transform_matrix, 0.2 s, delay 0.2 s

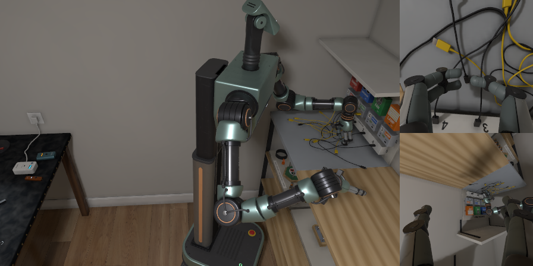R 477 -177 286, 30 76 -58, -93 36 0, 126, tips 0 -75 146, 12 74 147, -12 74 147. L 498 431 43, 8 5 -100, -52 85 0, 14, tips 0 15 128, 12 -15 130, -12 -16 130. Base. Camera 324 -1097 1096, -32 73 -60, 91 40 0
right matrix: -0.206 -0.933 0.296 0.477 -0.538 0.361 0.762 -0.177 -0.817 -0.002 -0.577 0.286; gripper: 0.126; thumb: 0.000 -0.075 0.146; index: 0.012 0.074 0.147; middle: -0.012 0.074 0.147
left matrix: -0.849 -0.523 0.078 0.498 -0.521 0.853 0.045 0.431 -0.090 -0.002 -0.996 0.043; gripper: 0.014; thumb: 0.000 0.015 0.128; index: 0.012 -0.015 0.130; middle: -0.012 -0.016 0.130
base: 0.000 0.000 0.000

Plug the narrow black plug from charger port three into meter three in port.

right matrix: -0.206 -0.933 0.295 0.476 -0.538 0.360 0.762 -0.177 -0.817 -0.002 -0.576 0.286
left matrix: -0.821 -0.566 0.076 0.521 -0.563 0.824 0.058 0.448 -0.095 0.005 -0.995 0.035; gripper: 0.017; thumb: 0.000 0.017 0.129; index: 0.012 -0.017 0.131; middle: -0.012 -0.018 0.131
